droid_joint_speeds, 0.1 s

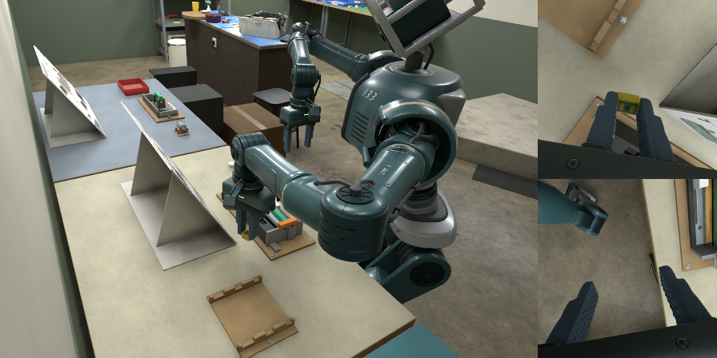R joints 106 32 -97 134 -79 82 150, 281 -82 158, 0 0 -100, 76 65 0, 63. L joints 100 70 -105 126 -90 84 -61, 359 278 108, 1 0 -100, 90 -44 0, 21. Torso joints 355. Base. Camera 239 926 657, 10 -84 -53, -99 -15 5

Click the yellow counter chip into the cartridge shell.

[0.00, 0.01, 0.00, 0.00, 0.00, 0.00, 0.00, 0.42, -0.05, -0.54, 0.11, 0.17, 0.01, 0.00, 0.00, 1.00, 0.000, 0.000, 0.000, 0.00]
